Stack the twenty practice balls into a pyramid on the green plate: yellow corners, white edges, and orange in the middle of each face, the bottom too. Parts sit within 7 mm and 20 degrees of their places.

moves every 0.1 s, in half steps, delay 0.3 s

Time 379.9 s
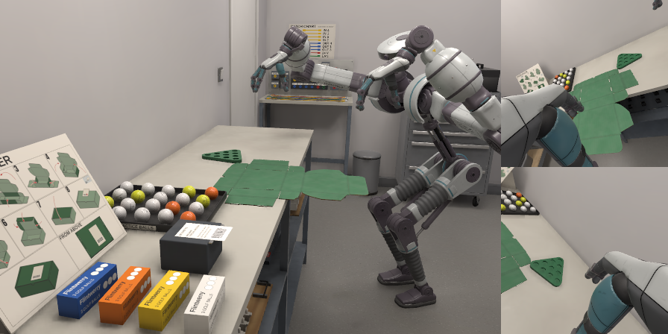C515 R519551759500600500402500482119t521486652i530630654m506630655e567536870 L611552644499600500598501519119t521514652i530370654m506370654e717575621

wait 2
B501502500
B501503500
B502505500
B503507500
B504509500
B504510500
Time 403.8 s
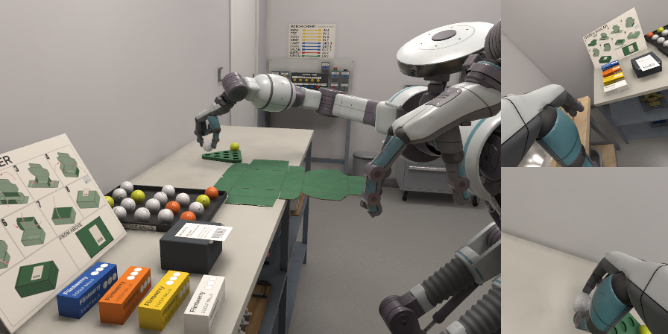C515 R457596675500600500417500556021t522530653i522587654m509556578e582560711 L559552402499600500598501519119t521514652i530370654m506370654e665575379

R549506603500498500500
R549508603500498500500
R549510599500498500500
R545510593500498500500
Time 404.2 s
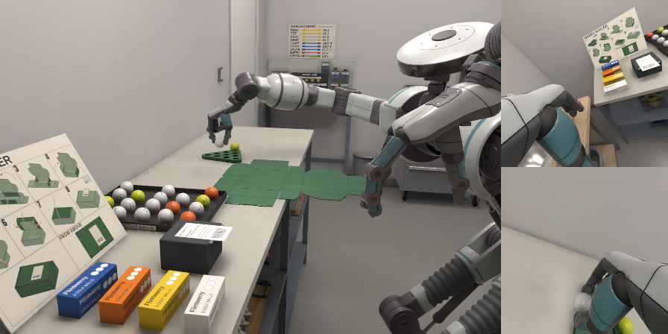C515 R468597696500600500416500554021t522530653i522587654m509556578e599560717 L559552402499600500598501519119t521514652i530370654m506370654e665575379

R535510574500498500500e549502509
R525510555500498500500
R513506527
R507504511
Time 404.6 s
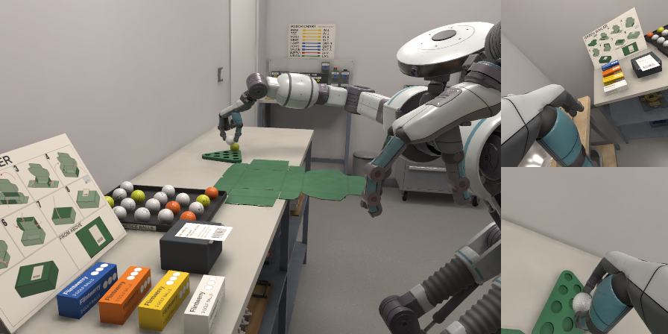C515 R477599716500600500415500553021t522530653i522587654m509556578e613558720 L560552402499600500598501519119t521514652i530370654m506370654e665575379

hold
hold
hold
R498524498
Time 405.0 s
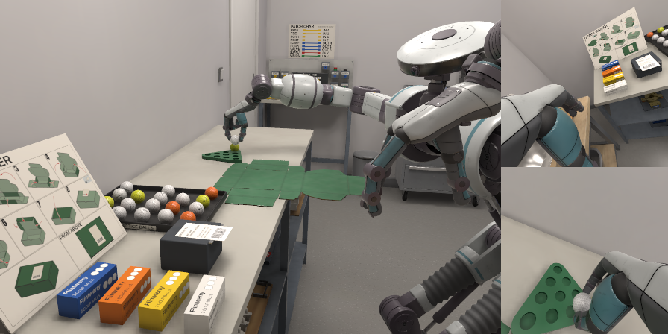C515 R481600723500600500415500552021t522530653i522587654m509556578e618559720 L559552402499600500598501519119t521514652i530370654m506370654e665575379

R498546498500498500500t500507499i501492499
R498554500t500502500i500497500
R500542502t500499500i500501500
R500528502
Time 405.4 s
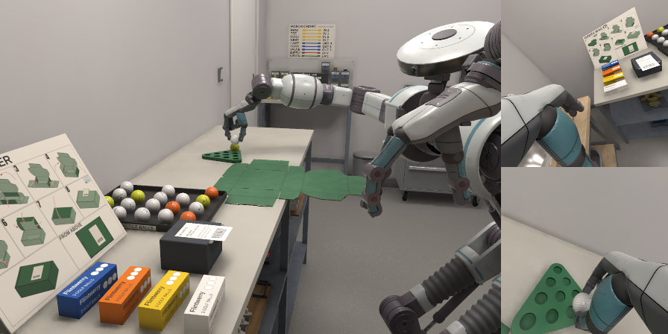C515 R481601723500600500415500552021t522530653i522587654m509556578e618559720 L559552402499600500598501519119t521514652i530370654m506370654e665574379

R502516502i500501500
R500508500t500498500i500502500m500500501
R500504500t500496500i499504500
Rt500495500i499504500
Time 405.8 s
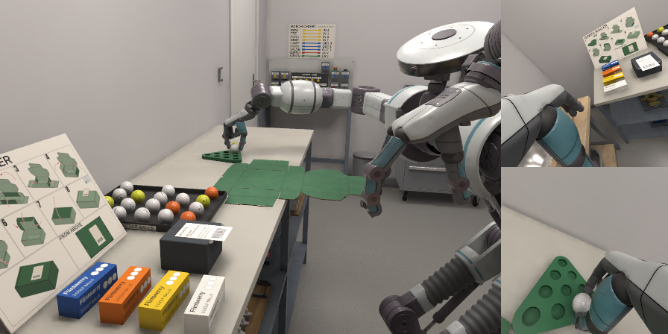C515 R481610723500600500414500551023t521528653i522588655m509556578e618559720 L559552402499600500598501519119t521514652i530370654m506370654e665575379

R500498502m500499504
R500484500i500501500m500499508
R499470494m500498509
R491456469m500500508
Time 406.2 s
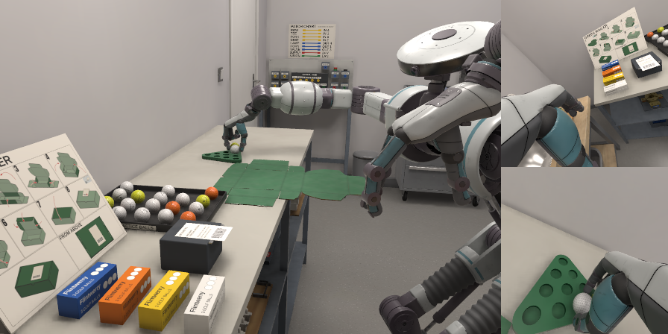C515 R481611723500600500414500551028t521525653i522592655m509556579e619558720 L559552402499600500598501519119t521514652i530370654m506370654e665575379

R480452440500502500500m500500506
R468458411
R464470394502504500500
R463482386500504500500
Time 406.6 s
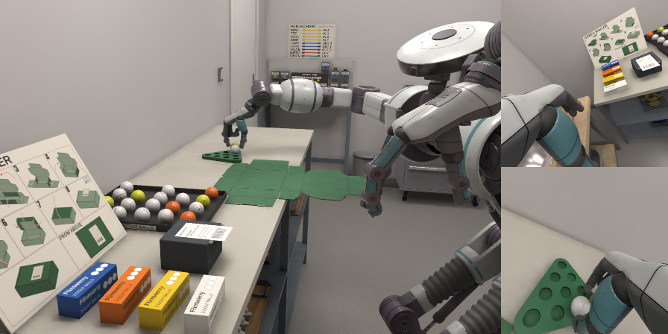C515 R480606721500600500414500551030t521523653i522593655m509554589e618558720 L560552402499600500598501519119t521514652i530370654m506370654e665574379

R461486386500504498500
R461488386500504498500
R461492384500504500500
R461496384500504500500e416502474
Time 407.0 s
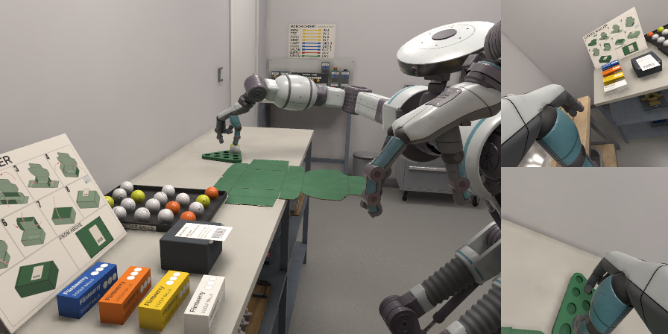C515 R473599702499600500415499553030t521523653i522593655m509554592e607559719 L559553401499600500598501519119t521514652i530370654m506370654e665574379

R461496384e412498470
R461496384500504500500e409498463
R461500384500504500500e409500459
R461502384500504500500e408500453
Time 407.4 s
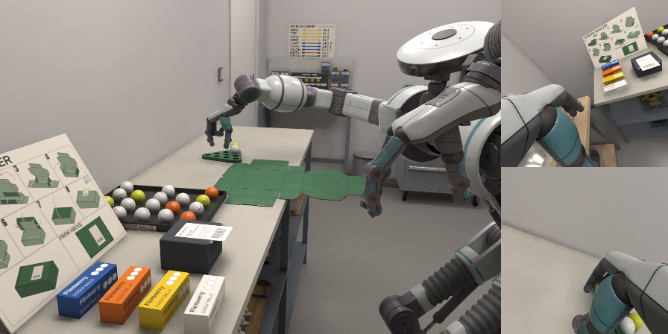C515 R465598679499600500417499556030t521523653i522593655m509554592e591560714 L559552402499600500598501519119t521514652i530370654m506370654e665574379

R461500386e407500447
R461504386500504498500e411500445
R461504384e408500437
R461504384500504500500e414500436
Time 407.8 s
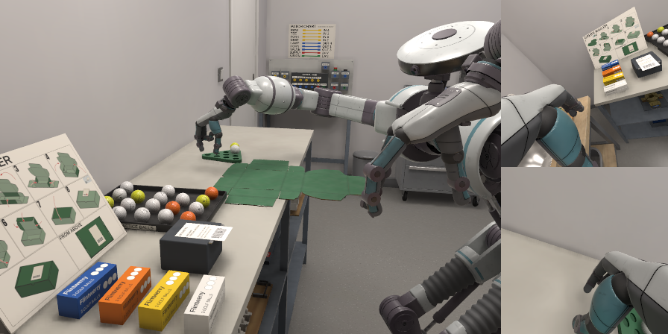C515 R457597655499600500419499558030t521523653i522593655m509554592e573560706 L559552402499600500598501519119t521514652i530370654m506370654e665574379

R461506384500504500500e412502427
R461504386e417500424
R461508384500504500500e421502420
R461510386e424502414
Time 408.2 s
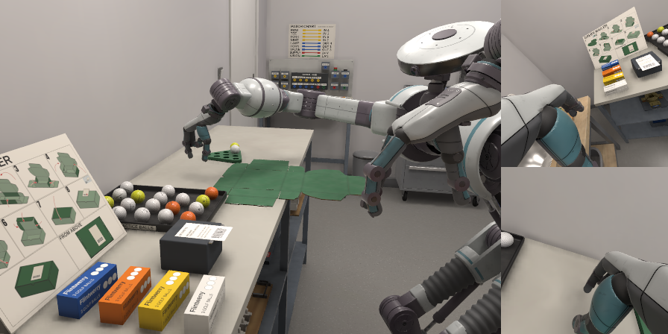C515 R449598632500600500420500560030t521523653i522593655m509554592e554560694 L559553402499600500598501519119t521514652i530370654m506370654e665574379

R461514386500504502500e428506413
R464514390e432504409
R465514398500504500500e442502414
R473516419
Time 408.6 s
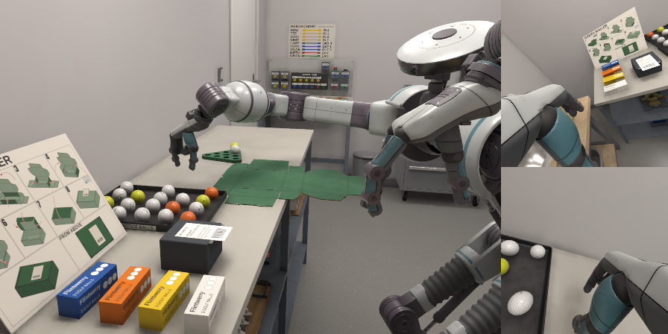C515 R441599609500600500422500562030t521523653i522593655m509554592e538560678 L559552402499600500598501519119t521514652i530370654m506370654e666574379

R481520442500504502500
R491512471500502502500
hold
hold
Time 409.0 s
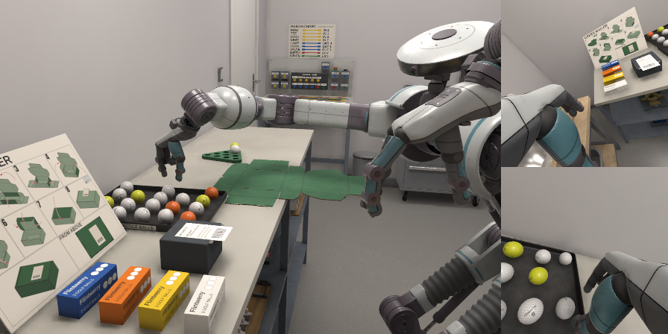C515 R434603588501600500423501564030t521523653i522593655m509554592e526561661 L559553401499600500598501519119t521514652i530370654m506370654e665574379

R500500500
hold
R498514500
R498536502
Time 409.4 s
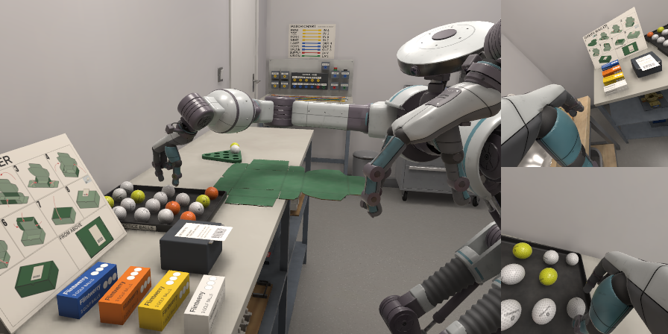C515 R433604585500600500424500565030t521523653i522593655m509554592e524562658 L559552402499600500598501519119t521514652i530370654m506370654e665574379

R498548502t500503500i500497500
R498538502t500507500i501493500
R500520500t500510500i501490500
Rt500501500i500499500e500498500
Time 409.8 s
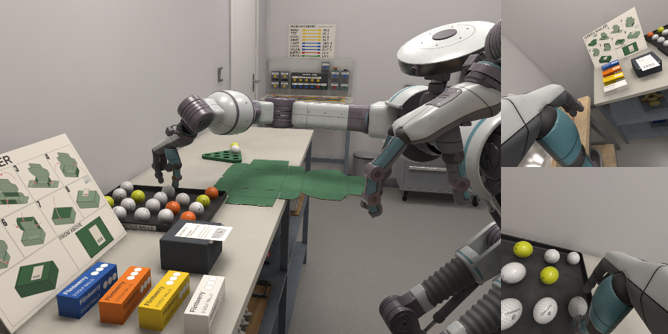C515 R433607585500600500424500565030t521523653i522593655m509554592e524563658 L560552401499600500598501519119t521514652i530370654m506370654e665575379

Rt500503499i500496499m500500499
R500502500t501507498i501492498m500500496
R500496500t501510498i501490498
R500482500m500500496
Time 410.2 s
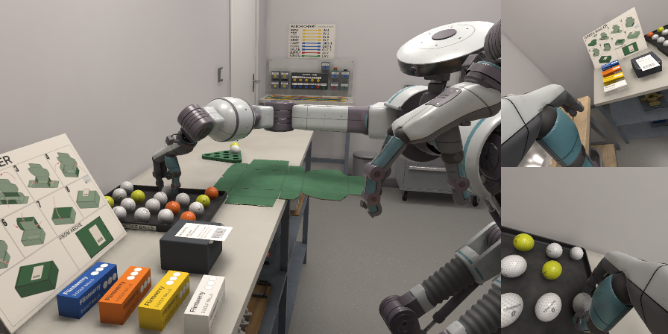C515 R432612585500600500424500565022t521529653i522588655m509554592e524565658 L559552402499600500598501519119t521514652i530370654m506370654e665574379

R505464515500502500500i502490498m500500496
R510452539500504500500t501510498m500500496
R518450570500508500500i501491498m500500496e529476551
R523460595500512500500e537478560
